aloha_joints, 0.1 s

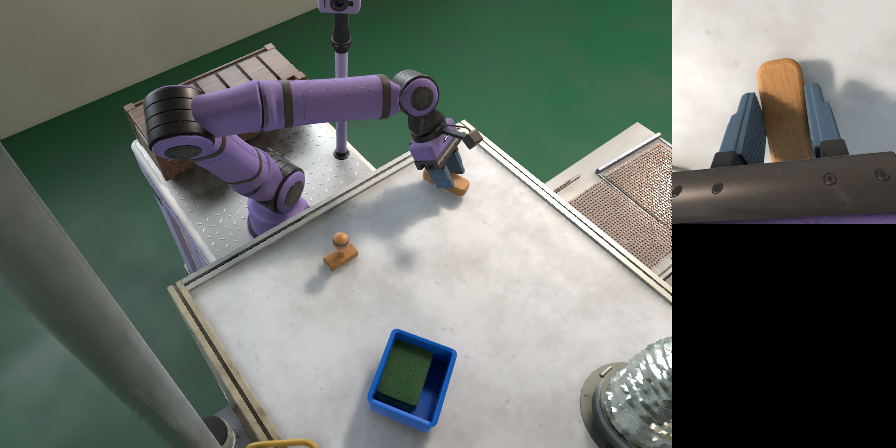R joints -109 -33 -49 121 128 -63 57, 601 135 40, 51 18 -84, 35 -94 1, 35. Camera 1044 -454 856, -48 34 -81, 58 81 -1
[-1.906, -0.579, -0.852, 2.116, 2.231, -1.097, 0.986, 0.37]

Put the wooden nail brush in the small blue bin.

[-1.901, -0.587, -0.846, 2.088, 2.241, -1.121, 0.957, 0.27]
